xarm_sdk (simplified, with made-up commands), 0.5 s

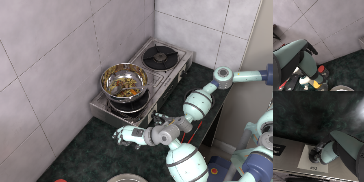R 607 155 87, 95 -32 -6, 0 20 -98, 5, tips 15 39 123, 23 59 126, 6 59 123, -10 43 56. L 545 520 386, 35 9 -93, -90 -24 -36, 57, tips 15 3 124, 15 -96 126, 6 -44 74, -10 -40 66. Camera 155 1006 1382, 37 -55 -75, -85 -53 -3
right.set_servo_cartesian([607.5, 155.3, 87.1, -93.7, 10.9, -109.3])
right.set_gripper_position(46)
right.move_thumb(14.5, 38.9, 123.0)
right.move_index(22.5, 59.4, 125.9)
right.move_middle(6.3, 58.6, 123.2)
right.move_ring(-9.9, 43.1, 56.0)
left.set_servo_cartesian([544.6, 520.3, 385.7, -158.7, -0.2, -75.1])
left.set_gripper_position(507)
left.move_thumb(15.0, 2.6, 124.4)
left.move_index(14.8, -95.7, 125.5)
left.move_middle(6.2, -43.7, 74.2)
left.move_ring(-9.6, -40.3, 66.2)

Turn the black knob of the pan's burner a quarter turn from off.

right.set_servo_cartesian([607.8, 154.9, 86.3, -90.6, 1.7, -108.9])
right.set_gripper_position(0)
right.move_thumb(16.3, 68.4, 107.8)
right.move_index(19.4, 34.3, 113.9)
right.move_middle(5.3, 54.3, 121.2)
right.move_ring(-9.8, 43.1, 56.0)
left.set_servo_cartesian([544.1, 519.9, 385.3, -158.8, -0.1, -75.1])
left.set_gripper_position(505)
left.move_thumb(15.1, 2.5, 124.4)
left.move_index(14.9, -95.7, 125.7)
left.move_ring(-9.7, -40.3, 66.3)
